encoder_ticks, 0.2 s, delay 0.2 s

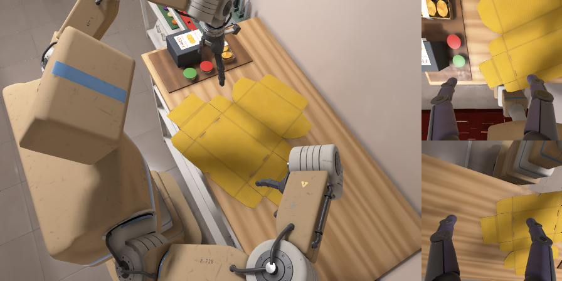R joints 138 33 -125 91 -83 44 36, 390 -306 187, -9 9 -99, -21 97 11, 126, tips 0 -74 146, 0 74 147. L joints 141 4 -133 76 -67 57 -116, 442 173 221, 0 0 -100, 0 -100 0, 126, tips 0 75 146, 0 -74 147. Torso joints 444. Base. Camera 103 -357 936, 26 36 -90, 88 -48 6
3620,2427,627,3088,1099,2548,2456,126,0,-74,146,0,74,147,3658,2089,532,2910,1282,2691,730,126,0,75,146,0,-74,147,444,0,0,2048

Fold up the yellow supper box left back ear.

3613,2419,620,3102,1134,2544,2490,108,0,-62,146,0,62,147,3628,2101,565,2903,1251,2650,856,107,0,63,146,0,-61,147,443,0,0,2048
